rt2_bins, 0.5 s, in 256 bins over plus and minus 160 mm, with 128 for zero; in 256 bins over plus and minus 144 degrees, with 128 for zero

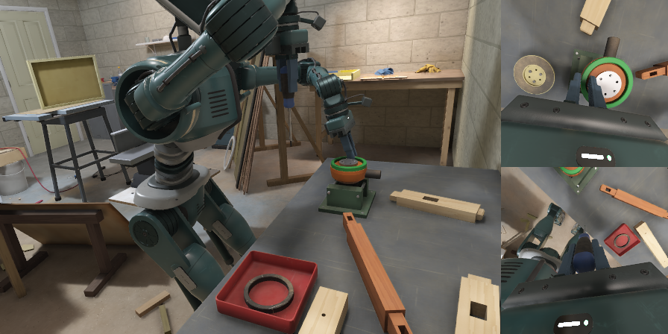R 312 -60 1128, 0 0 -100, 72 -69 0, 28. L 456 121 899, 31 -6 -95, -22 -98 -1, 15. Base. Camera 468 -843 1227, -31 89 -34, 95 29 -10

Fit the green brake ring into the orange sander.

0 128 128 128 128 128 128 254 128 131 128 128 128 128 217 128 128 128
